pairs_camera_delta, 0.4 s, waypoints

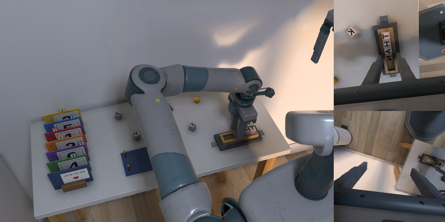R 544 -194 1178, 1 66 75, -90 33 -27, 128. L 254 75 1301, 1 65 76, 27 72 -63, 41. Base. Camera 1083, -1 -66 -76

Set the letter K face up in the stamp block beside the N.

R: position x=+0 y=+0 z=+0 rotation rx=+0.1 ry=+0.0 rz=+0.0 | L: position x=+26 y=-72 z=+3 rotation rx=+0.6 ry=+19.5 rz=+22.3 | base forward=+0 left=+0 turn_left=+0.0
